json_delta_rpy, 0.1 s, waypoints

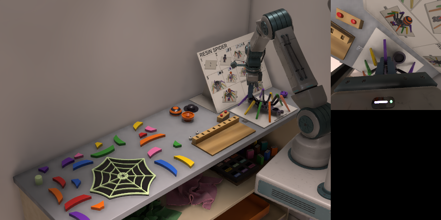R 489 -308 87, 0 0 -100, 53 -85 0, 8. Base. Camera -399 1454 1108, 54 -68 -50, -78 -62 0

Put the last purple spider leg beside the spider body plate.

{"arm": {"position": {"x": -0.3, "y": 0.0, "z": -5.7}, "rotation": {"roll": 0.1, "pitch": 0.3, "yaw": 0.2}, "grip": 0.00}}
